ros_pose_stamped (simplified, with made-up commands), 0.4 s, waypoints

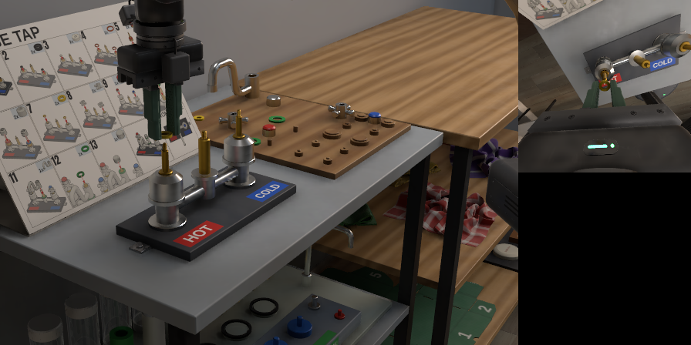R 106 673 166, 0 0 -100, 47 -88 0, 20. Base. Camera -925 768 546, 89 -20 -40, -21 -98 1
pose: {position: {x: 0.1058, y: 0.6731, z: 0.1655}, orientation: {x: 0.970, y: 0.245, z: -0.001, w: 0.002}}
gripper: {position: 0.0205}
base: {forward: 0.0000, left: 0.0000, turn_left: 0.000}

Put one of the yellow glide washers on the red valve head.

pose: {position: {x: 0.1056, y: 0.6726, z: 0.1519}, orientation: {x: 0.970, y: 0.245, z: 0.000, w: 0.002}}
gripper: {position: 0.0145}
base: {forward: 0.0000, left: -0.0001, turn_left: 0.000}
